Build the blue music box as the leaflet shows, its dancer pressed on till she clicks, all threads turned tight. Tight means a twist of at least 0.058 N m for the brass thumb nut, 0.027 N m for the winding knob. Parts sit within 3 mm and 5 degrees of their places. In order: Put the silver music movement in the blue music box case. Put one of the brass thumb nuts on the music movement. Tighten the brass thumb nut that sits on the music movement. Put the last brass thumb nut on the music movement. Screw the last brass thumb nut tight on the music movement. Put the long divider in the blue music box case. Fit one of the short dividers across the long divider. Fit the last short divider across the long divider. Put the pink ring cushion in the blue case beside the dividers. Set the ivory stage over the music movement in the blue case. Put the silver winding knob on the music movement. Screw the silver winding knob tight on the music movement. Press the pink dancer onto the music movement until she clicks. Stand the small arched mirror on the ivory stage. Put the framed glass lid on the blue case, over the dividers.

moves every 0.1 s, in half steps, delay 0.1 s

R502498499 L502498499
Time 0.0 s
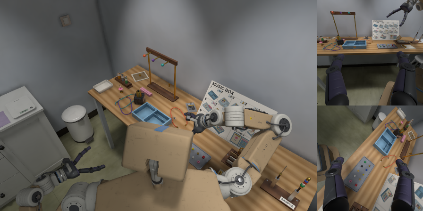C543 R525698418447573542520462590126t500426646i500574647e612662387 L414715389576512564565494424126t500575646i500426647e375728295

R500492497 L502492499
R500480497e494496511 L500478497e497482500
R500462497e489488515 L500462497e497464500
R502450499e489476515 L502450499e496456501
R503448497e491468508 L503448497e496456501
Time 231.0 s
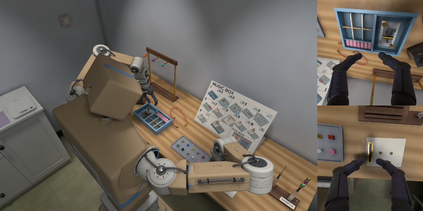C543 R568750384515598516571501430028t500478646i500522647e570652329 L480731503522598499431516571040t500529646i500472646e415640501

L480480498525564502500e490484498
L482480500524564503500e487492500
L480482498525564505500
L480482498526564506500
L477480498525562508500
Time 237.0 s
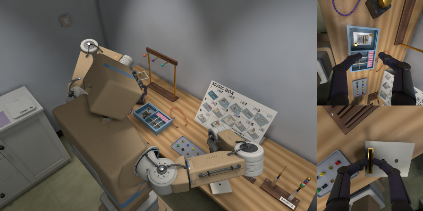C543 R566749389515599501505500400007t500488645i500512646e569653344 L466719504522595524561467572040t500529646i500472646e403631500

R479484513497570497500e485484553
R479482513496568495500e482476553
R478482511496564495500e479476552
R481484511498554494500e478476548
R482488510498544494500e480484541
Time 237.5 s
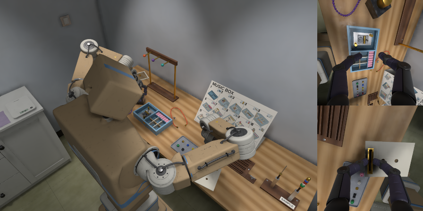C543 R561745392515598489445499417007t500488645i500512646e564648358 L466719504522595524561467572040t500529646i500472646e403631500

R484490506497530497500e487494527
R490492503499518498500e490502519
R494494500499508498500e497502508
Re498500504
R497498497500500500500
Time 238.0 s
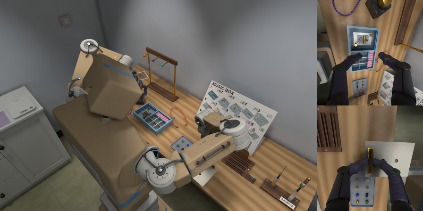C543 R558743394514598483426500433007t500488645i500512646e561646364 L466719504522595524561467572040t500529646i500472646e403631500

hold
R499498498
B501504500
B503512500
B505521500
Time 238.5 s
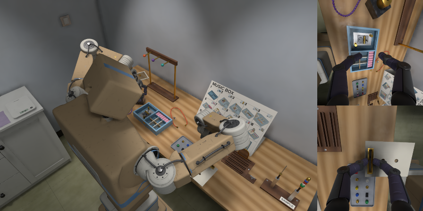C543 R557744395514598484426500433007t500488645i500512646e561646365 L466719504522595524561467572040t500529646i500472646e403631500

B507529500
B509537499
B511543499
B513550500
B514555500
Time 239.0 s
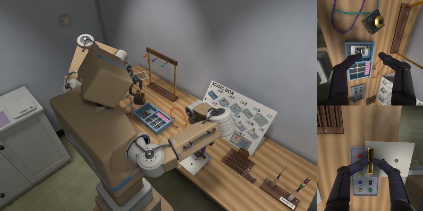C543 R547744412514598483425500433007t500488645i500512646e552646380 L456719522522595524561467572040t500529646i500472646e394631516

B516562500
B516564500
B517568500
B517568499
B518568499
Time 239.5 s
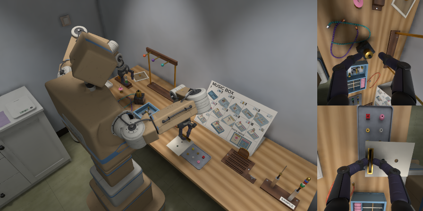C543 R530744442514598483425500433007t500488645i500512646e535646409 L438719552522595524561467572040t500529646i500472646e377631545

B517567500
B517567500
B516562500
B515559500
B513553500
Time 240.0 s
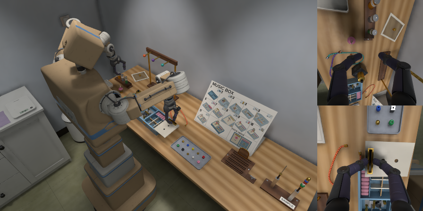C543 R512743474515597483425500433007t500488645i500512646e517646441 L420719584523595523561467572040t500529646i500472646e359631577

B512549499
B511542499
B509535500
B506526500
B504517500
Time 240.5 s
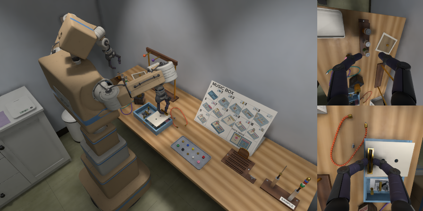C543 R500743495514597483425500434007t500488645i500512646e504646463 L409719605523595523561468572040t500529646i500472646e347631599

B502508500
hold
hold
hold
hold
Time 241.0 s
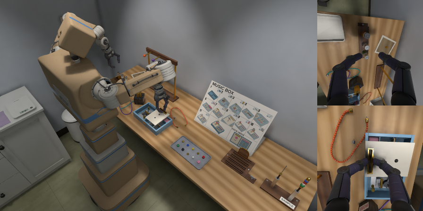C543 R499744497514598483425500434007t500488645i500512646e502646467 L407719607523595524561467572040t500529646i500472646e344631603

R490494506
R480492517e485488523
R463488534e471480543
R448484550
R434488562
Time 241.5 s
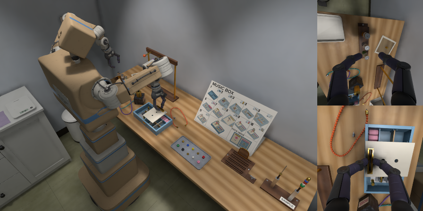C543 R493742503514598483425500433007t500488645i500512646e498643472 L407719607522595524561467572040t500529646i500472646e344631603

R430494566e441494572
R440506556e443496562
R456516541
R474520522
R491516508
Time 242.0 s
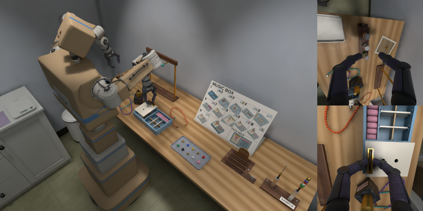C543 R478744517515597483425499434007t500488645i500512646e485643488 L407719607523595523561467572040t500529646i500472646e344631603

R499510498
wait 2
Rt500523488i500463476
hold
R500498497
hold
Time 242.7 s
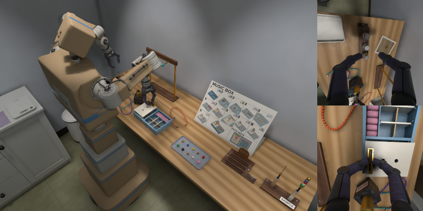C543 R477746518514598483425500434007t500488645i500512646e484646489 L407719607523595524561467572040t500529646i500472646e344631603

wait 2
R500498497501500502500
R502500496501500504500
R505500493498500507500
R506502492498500510500
R505502493499500508500
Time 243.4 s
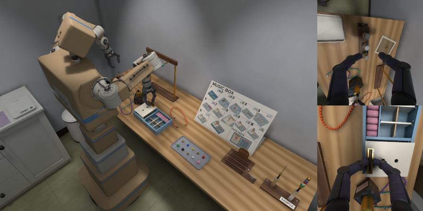C543 R478746518512598483425497434007t500488645i500512646e485646489 L407719607523595524561467572040t500529646i500472646e344631603

R503502495499500508500
R502502496
R502502496500502503500
R500506497
R500510497
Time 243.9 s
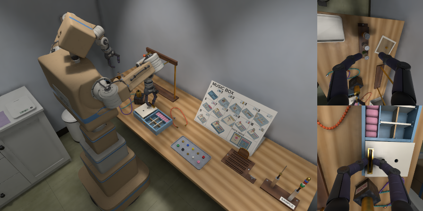C543 R479748517506598482425492434007t500488645i500512646e487647487 L407719607523595523561467572040t500529646i500472646e344631603

R499512496
R499510496
R500504497
R503500497
R505498496
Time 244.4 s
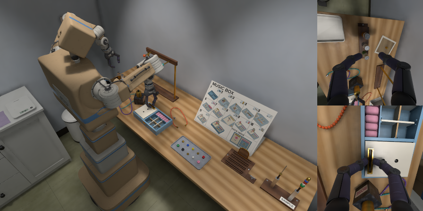C543 R479751517505598482425492434007t500488645i500512646e487650487 L407719607523595523561467572040t500529646i500472646e344631603

R505498496
R502498499499500498500
R500500497499500496500
R499502498499500493500
R497504497499500493500
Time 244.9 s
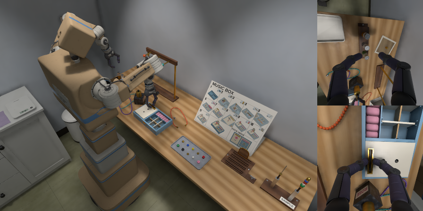C543 R479751517507598481425493434007t500488645i500512646e486650488 L407719607523595524561467572040t500529646i500472646e344631603

hold
hold
hold
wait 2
Rt500512495i500479490
Rt500501500i500499500
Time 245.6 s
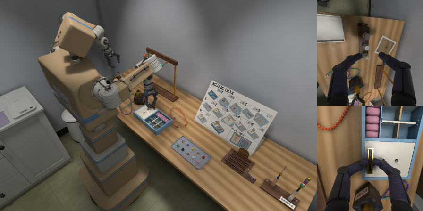C543 R479752517510598481425495434007t500488645i500512646e485650489 L407719607523595524561467572040t500529646i500472646e344631603

Rt500498500i500502500
Rt500496500i500503500
Rt500495500i500502499
hold
Rt500496501
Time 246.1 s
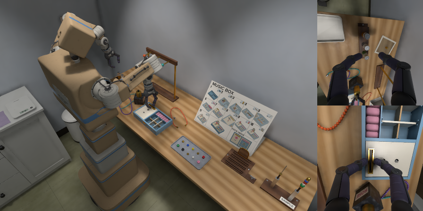C543 R479752517510598481425495434014t500486644i500516647e485650489 L407719607523595523561467572040t500529646i500472646e344631603

hold
R500498497t500496501
hold
R500490497
R500478497
R503466492t500501500
R513454484t500501500i500501500
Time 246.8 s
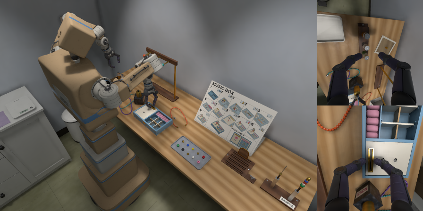C543 R479749517510598481425495434019t500481645i500517646e485649489 L407719607523595523561467572040t500529646i500472646e344631603

R534452463499498498500
R560458435t500499501
R580472415499500498500i500501500
R588484409499500498500e550476420
R591490406499498496500
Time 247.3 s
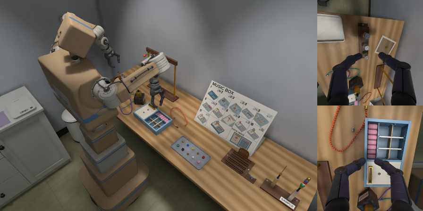C543 R494739503511597481425495434020t500481646i500518646e495640476 L407719607523595523561467572040t500529646i500472646e344631603

R591494406
R592500405497500497500
R591502406496500495500e530512419
R592504405498498494500e524516421
R589506408498498494500e520524422
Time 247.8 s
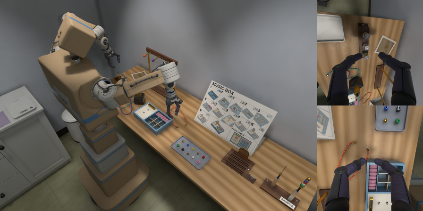C543 R519739478514597479426496433020t500481646i500518646e506638452 L407719607523595524561467572040t500529646i500472646e344631603

R592508405e516528423
R591510406499498496500e509528431
R591508409498498494500e506534439
R588508412e504540449
R577508421499498496500e501536462
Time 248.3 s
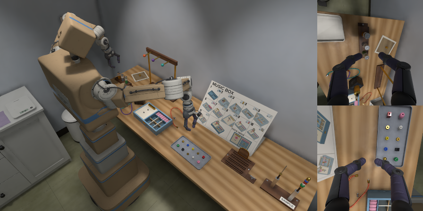C543 R544742453517596478427498432020t500481646i500518646e509645431 L407719607523595524561467572040t500529646i500472646e344631603

R565508434499498496500e500530476
R549506450e501524489
R531502468e502518496
R514498485 L497498500
R503496495
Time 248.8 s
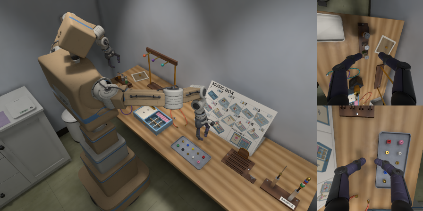C543 R558745439518596478427498432020t500481646i500518646e509652423 L407719607523595524561467572040t500529646i500472646e344631603

hold
hold
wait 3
R495496504
hold
hold
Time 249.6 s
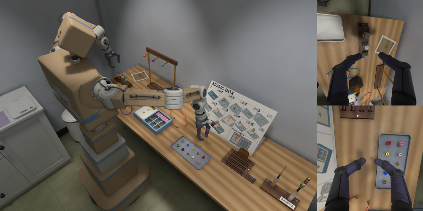C543 R558745439519596478427499432020t500481646i500518646e509653423 L407719607522595524561467572040t500529646i500472646e344631603

hold
B500497500
B500489500
B500477501
B500465501
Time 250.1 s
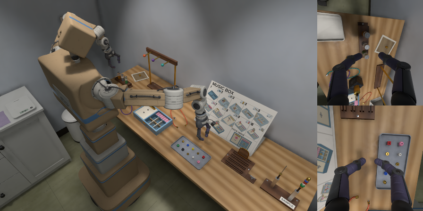C543 R559744438519596478427499432020t500481646i500518646e511653422 L408719606523595523561467572040t500529646i500472646e346631602

B500455501
B499447501
R499498498 B499441501
B500437501
B500437502
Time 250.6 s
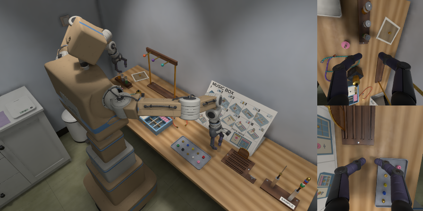C543 R577745420519596478427499431020t500481646i500518646e528653404 L425719587522595524561467572040t500529646i500472646e363631584

B499437502
B499441501
B500449501
B500458501
B500467501
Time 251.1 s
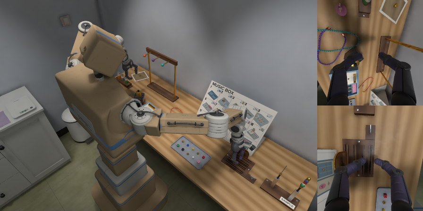C543 R600745397519596478428499431020t500481646i500518646e550653382 L447718564522594524561467572040t500529646i500472646e384631561

B500481500
hold
hold
hold
hold
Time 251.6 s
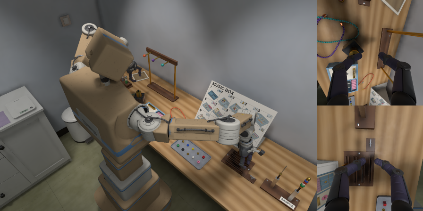C543 R606744392519596478428499431020t500481646i500518646e557652375 L453719558522595524561467573040t500529646i500472646e389631554

hold
hold
hold
hold
R506496492499500498500t500501500
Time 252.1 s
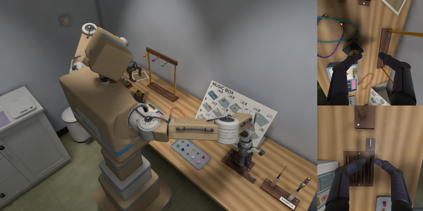C543 R606745392519596478428498431020t500481646i500518646e557653375 L453719558522595524561467572040t500529646i500472646e390631554

R517496483497500497500t500507498i500490497
R528502474498498494500t500502500i500497500
R534508469496498493500t500509497i500487496
R526510472t500499501i500502501e501522504
R511508485499498496500i500504502e501520504 Le504502499
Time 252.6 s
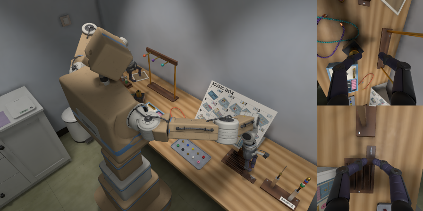C543 R612746387522595476428499430008t500486645i500512645e557654376 L453719558522595524561467573040t500529646i500472646e390631554

R502504493
R499500498
Rt500499500
hold
hold
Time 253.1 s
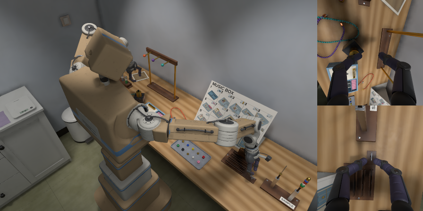C543 R614748385524594476429500430014t500484646i500515647e557657375 L453719558522595524561467573040t500529646i500472646e390631554

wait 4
R497494497
hold
hold
hold
R493510498
R493524495499502498500
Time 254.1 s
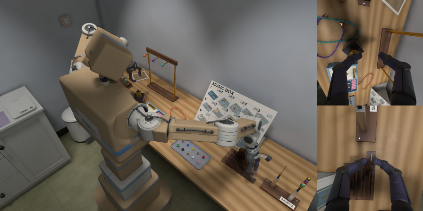C543 R614748384524594476429500430015t500484646i500515647e557657375 L453719558522595524561467573040t500529646i500472646e390631554

R495534491
R501538492500502500500
R502532490
R502520493
R500508497
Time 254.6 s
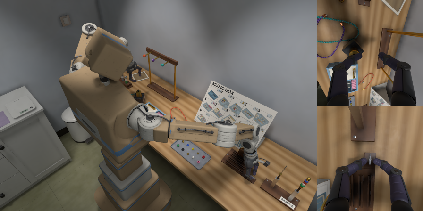C543 R614757382524594475428500431015t500484646i500515647e557662378 L453719558522595524561467573040t500529646i500472646e390631554

R497502497
hold
hold
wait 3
Rt500505500i500495500
R497494503
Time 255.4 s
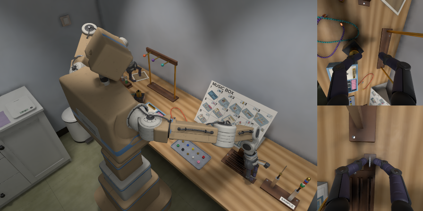C543 R615759382524594475428500431014t500484646i500515647e557663378 L453719558522595524561467573040t500529646i500472646e390631554

Rt500505500i500494500
Rt500505500i500494500
Rt500505500i500494500
Rt500505500i500495500
Rt500503498i500494497
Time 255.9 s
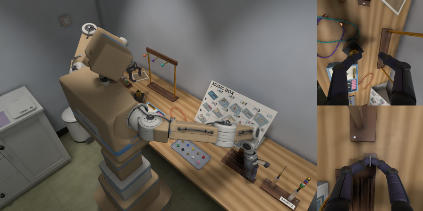C543 R615759382524594475428500431000t500492646i500508648e557663378 L453719558522595524561467573040t500529646i500472646e390631554

Rt500507496i500487493
R497484500t500511493i500481489
R496468501t500512494
R491454505500498500500t500512494i500481490
R483448514500496500500i500482491
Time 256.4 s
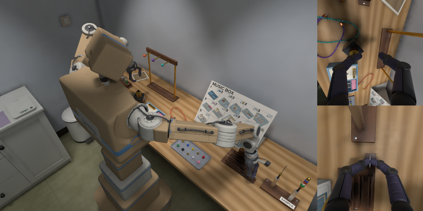C543 R615755382524594475428500431000t500492645i500506646e557661377 L453719558522595524561467573040t500529646i500472646e390631554

R459448541501492502500
R432452569501488502500
R417462584500482503500
R409472597501478504500
R407484598501478504500e505486543
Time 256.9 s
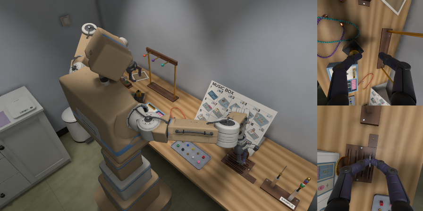C543 R600743398526594479437500422000t500492645i500506646e557654373 L453719558522595524561467573040t500529646i500472646e390631554

R404488601501476504500e505476561
R403490599501474504500e503474571
R405494598501474504500e499476582
R405496598503472503500e493478593
R404496601501472502500e487482601
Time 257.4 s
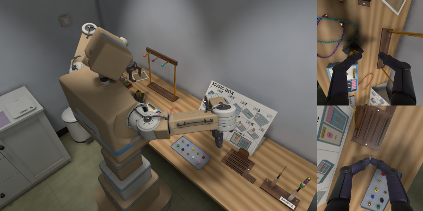C543 R576741425528595486457500410000t500492645i500506646e557648387 L453718558522595524561467573040t500529646i500472646e390631554

R406500596501474502500e476482607
R406500596501476502500
R409500594501478502500
R412502591501480502500e451498603
R426502577500486500500e448488590
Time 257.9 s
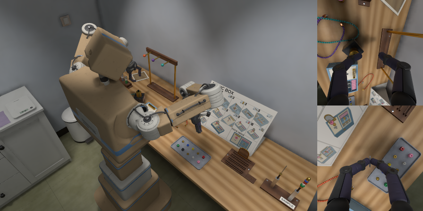C543 R551742452530595494478500402000t500492645i500506646e550644415 L453719558522595524561467573040t500529646i500472646e390631554

R438500563500490500500e452498573
R459502541501494502500e470502542
R473502523501496502500e483504523
R489498509
hold
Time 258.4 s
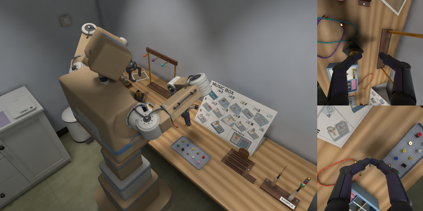C543 R539742465530595496486500401000t500492645i500506646e540643432 L453719558522595524561467573040t500529646i500472646e390631554

hold
hold
hold
R500498497
R503500495
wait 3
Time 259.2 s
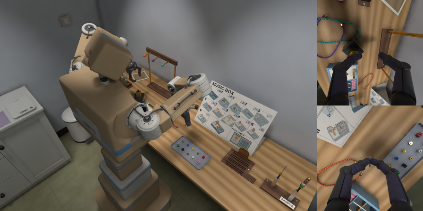C543 R539743465530595496486500401000t500492645i500506646e540644432 L453719558522595524561467573040t500529646i500472646e390631554

B499501500
B497506500
R499496498 B494515500
B491524500
B487532500
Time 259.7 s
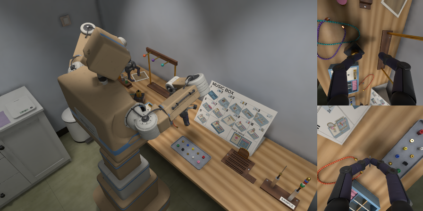C543 R536743466530595496486501401000t500492645i500506646e537644433 L449719560522595524561467572040t500529646i500472646e387631555

B484538500
B481546500
B480550500
B478553500
B477554500
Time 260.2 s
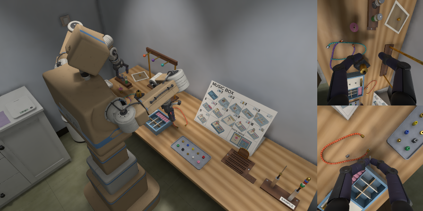C543 R512743477530595496486500401000t500492645i500506646e515644442 L426719570522595524561467573040t500529646i500472646e366631564

B478553500
B479552500
B480549500
B481545500
B484538501
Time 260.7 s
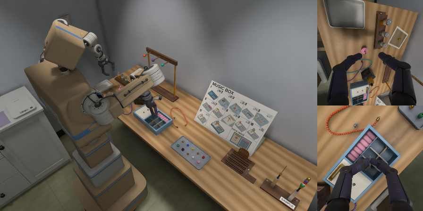C543 R485743488530595496486500401000t500492645i500506646e488644454 L398719582522595524561467573040t500529646i500472646e338631576

B487531501
B491523500
B494514499
hold
hold
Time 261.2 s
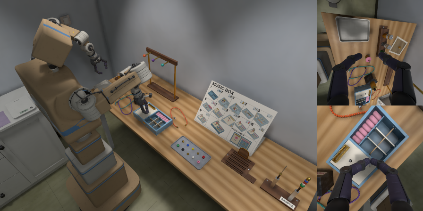C543 R472743494530595496486500401000t500492645i500506646e473644460 L385719587522595524561467573040t500529646i500472646e323631583

hold
hold
hold
hold
hold
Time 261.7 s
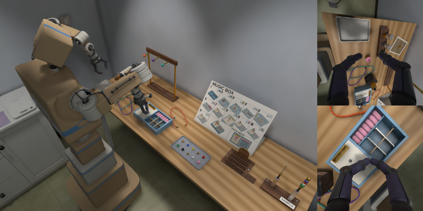C543 R472743494530595496486500401000t500492645i500506646e472644461 L385719587522595524561467573040t500529646i500472646e323631583

hold
R494496505500494500500
R486494515500488500500
R480494525500478497500
R475496532502468496500
R475502532502464496500
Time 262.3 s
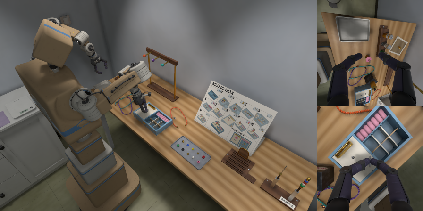C543 R469742497531595498495500400000t500492645i500506646e470643463 L386719587522595524561467573040t500529646i500472646e323631583

R478508527500468497500
R486512517500480497500
R494512508502488499500
R498508501
R499502496500498500500
